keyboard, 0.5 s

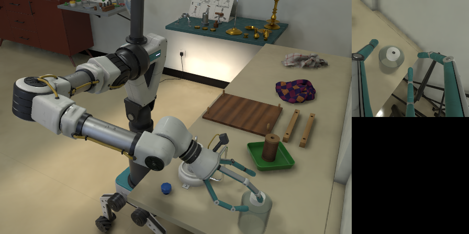R 207 633 562, 78 60 -18, -23 0 -97, 91, tips 0 -98 199, 24 15 199, -25 15 200. Camera 806, 0 55 84, 100 0 0

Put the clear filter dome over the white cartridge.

> d10 f35 w9
